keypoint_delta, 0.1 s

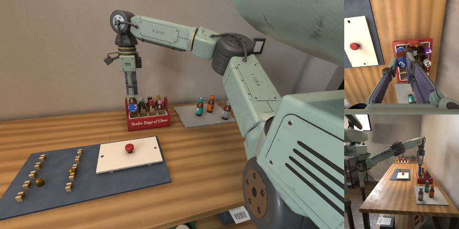R -157 246 605, 1 100 0, -17 0 99, 20. Base. Camera 418, 2 50 87, 100 -3 0

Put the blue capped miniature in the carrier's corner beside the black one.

R500506500499499509502499490 B500500500
